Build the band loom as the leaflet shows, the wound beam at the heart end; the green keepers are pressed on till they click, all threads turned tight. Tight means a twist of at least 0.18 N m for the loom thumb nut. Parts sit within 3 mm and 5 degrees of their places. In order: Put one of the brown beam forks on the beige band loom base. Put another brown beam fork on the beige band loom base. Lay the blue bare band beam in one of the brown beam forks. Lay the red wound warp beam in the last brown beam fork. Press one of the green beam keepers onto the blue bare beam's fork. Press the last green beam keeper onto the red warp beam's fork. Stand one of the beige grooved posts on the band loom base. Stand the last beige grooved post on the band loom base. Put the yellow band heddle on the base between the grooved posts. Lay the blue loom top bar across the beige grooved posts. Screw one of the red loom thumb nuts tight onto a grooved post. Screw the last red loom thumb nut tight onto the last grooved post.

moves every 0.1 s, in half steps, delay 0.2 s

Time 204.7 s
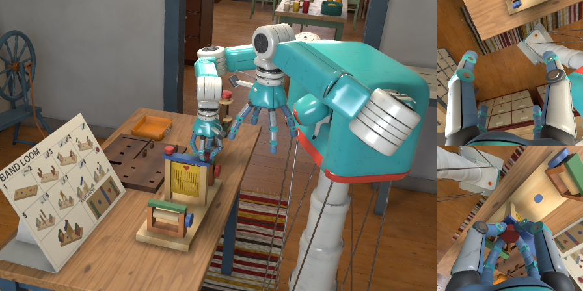C527 R501678578501600500407501536020t500484621i517500621m500517621r483500621e501628649 L532621500500600500478500598126t500573623i573500623m500427623r427500623e576586448

R496506502500598500500
R496506502500562500500
hold
hold
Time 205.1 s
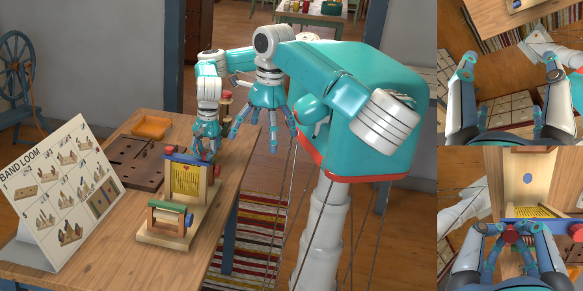C527 R501678578501600499457501590020t500484621i517500621m500517621r483500621e501630649 L532621500500600500478500598126t500573623i573500623m500427623r427500623e576586448

hold
Rt500516491i477501486m500477487r522501488
Rt500499500i499500500m500499500r501500500
R498506502502498498500t500499500i501500500m500501500r499500500
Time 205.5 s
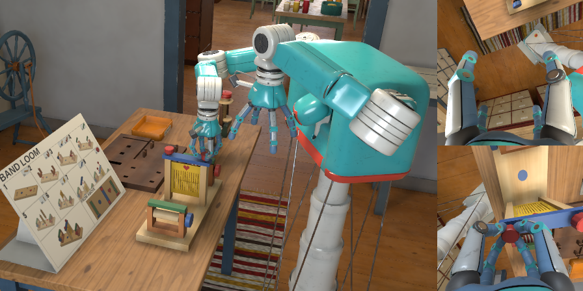C527 R501678578501600499466501594020t500484621i517500621m500517621r483500621e501631650 L532621500500600500478500598126t500573623i573500623m500427623r427500623e576586448

R498506502502494498500t500498500i502500500m500502500r498500500
R496504502500476500500t500498500i502500500m500502500r498500500
R496500502500452500500
R498496500500424500500
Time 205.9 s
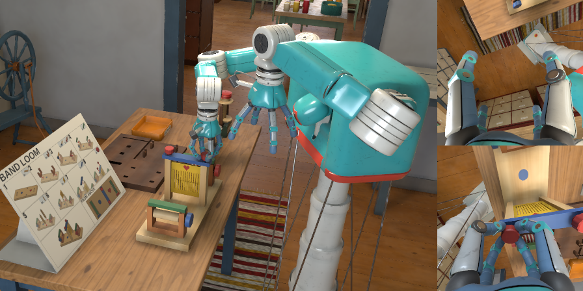C527 R501679578501600500465501593025t500481622i519500622m500519622r481500622e501631649 L532621500500600500478500598126t500573623i573500623m500427623r427500623e576586448

R498496500500406500500
R496496500500398500500
R496496502500396500500r500500499
R496496502500394498500
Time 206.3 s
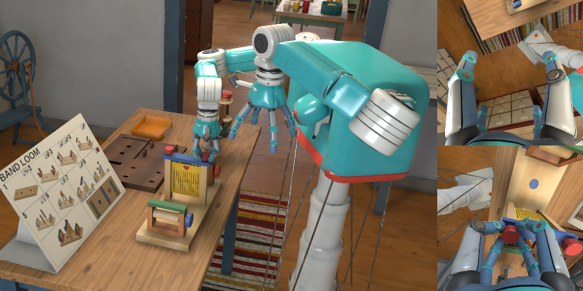C527 R501679578501600500429501570028t500479622i521500622m500521622r480500622e501629649 L532621500500600500478500598126t500573623i573500623m500427623r427500623e576586448

R498496500500394498500t500498500i502500500m500502500r498500500e496482504
R496496500498396500500t500497501i503500501m500503501r497500501
R496496502498396500500
R498498502500394500500t500498501i502500501m500502501r497500501
